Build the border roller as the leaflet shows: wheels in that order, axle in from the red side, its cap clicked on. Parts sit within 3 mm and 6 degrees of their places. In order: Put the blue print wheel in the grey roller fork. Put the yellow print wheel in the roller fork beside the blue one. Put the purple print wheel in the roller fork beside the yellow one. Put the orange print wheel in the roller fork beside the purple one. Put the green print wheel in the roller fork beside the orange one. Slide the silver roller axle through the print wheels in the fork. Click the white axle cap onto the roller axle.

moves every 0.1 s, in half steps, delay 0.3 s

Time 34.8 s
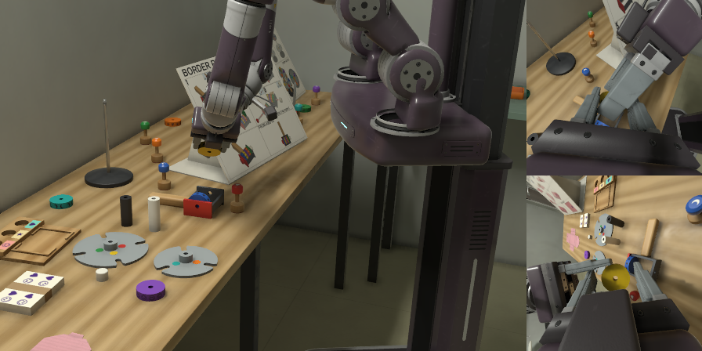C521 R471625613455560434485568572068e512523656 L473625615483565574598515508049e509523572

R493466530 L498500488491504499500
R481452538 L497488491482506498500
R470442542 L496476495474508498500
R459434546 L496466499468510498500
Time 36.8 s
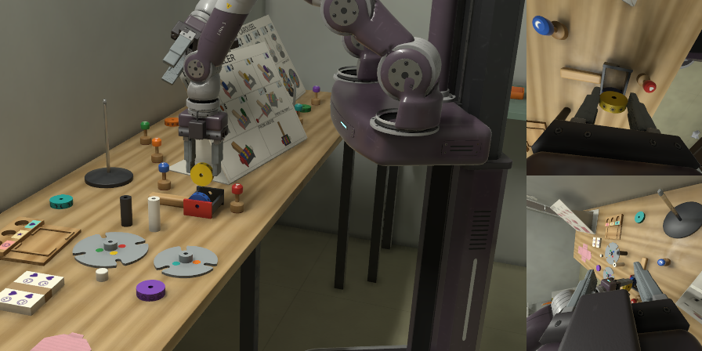C521 R449590639455560434484568572068e522506672 L470639610500600500596500473049e509525596

hold
hold
R502496495 L501500497
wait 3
R502498499501502496500 L502504499499500503500
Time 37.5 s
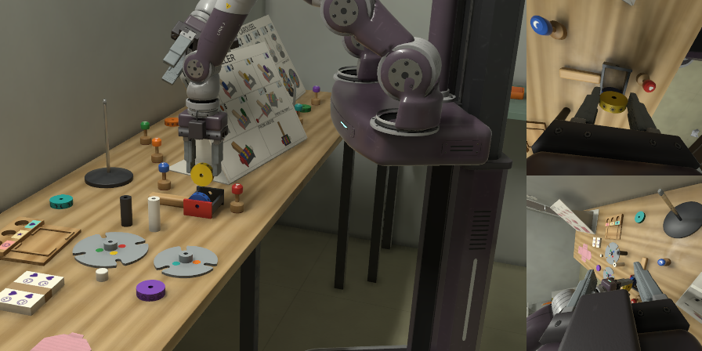C521 R449590638455560434484568572068e522505672 L470639610500600500596500473049e509525596

R502500499499506490500 L502514499
R502500499497512484500 L502526499498500501500
R504500501497516478500 L502536499
R504500501497520472500 L501542497
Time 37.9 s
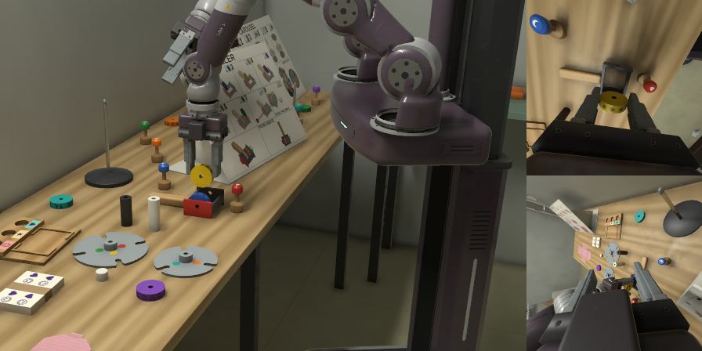C521 R449590638455561434487568572068e522505672 L470640610499600499596500473049e509525596

R504500501495520468500 L502542495
R504500499495520468500 L500534494
R504500499495522468500 L500524494
R504500501495522468500 L501514496
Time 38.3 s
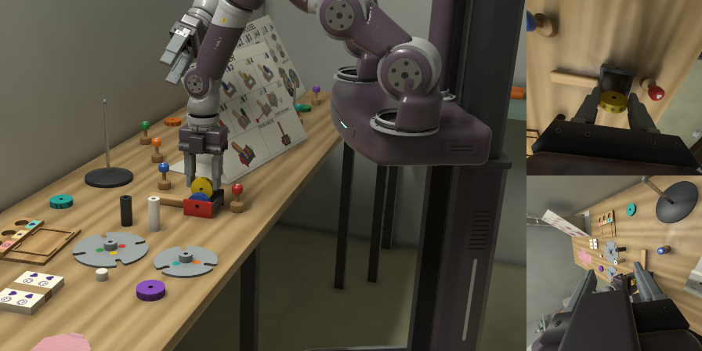C521 R450590638460568438511571570068e522504671 L470649610500600498596500473049e505532598

R504500501496522470500 L501506497
R506500498496522470500
R506500498495520468500 L502500499500500500510
R506500498495520468500 L502498499500500500509
